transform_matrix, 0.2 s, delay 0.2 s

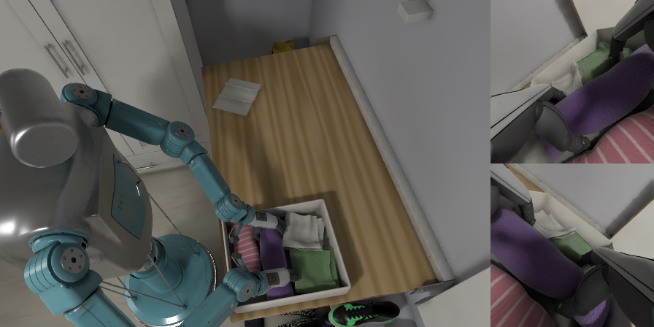R 515 -254 806, 3 14 -99, 100 -4 2, 59, tips 15 9 124, 21 84 125, 4 84 125. L 520 -106 805, 2 -14 -99, -100 4 -3, 60, tips 15 -10 125, 22 -84 125, 4 -86 125. Base. Camera 478 -517 1915, 1 55 -84, 98 -18 -11
right matrix: 0.039 0.999 0.027 0.515 0.989 -0.043 0.140 -0.254 0.141 0.021 -0.990 0.806; gripper: 0.059; thumb: 0.015 0.009 0.124; index: 0.021 0.084 0.125; middle: 0.004 0.084 0.125
left matrix: -0.039 -0.999 0.021 0.520 -0.990 0.035 -0.139 -0.106 0.138 -0.026 -0.990 0.805; gripper: 0.060; thumb: 0.015 -0.010 0.125; index: 0.022 -0.084 0.125; middle: 0.004 -0.086 0.125
base: 0.000 0.000 0.000

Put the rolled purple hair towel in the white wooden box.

right matrix: 0.039 0.999 0.027 0.514 0.989 -0.043 0.140 -0.254 0.141 0.021 -0.990 0.806; gripper: 0.065; thumb: 0.015 0.007 0.124; index: 0.021 0.087 0.125; middle: 0.004 0.087 0.125
left matrix: -0.038 -0.999 0.019 0.520 -0.990 0.035 -0.139 -0.106 0.138 -0.024 -0.990 0.804; gripper: 0.066; thumb: 0.015 -0.007 0.125; index: 0.022 -0.087 0.125; middle: 0.004 -0.090 0.126
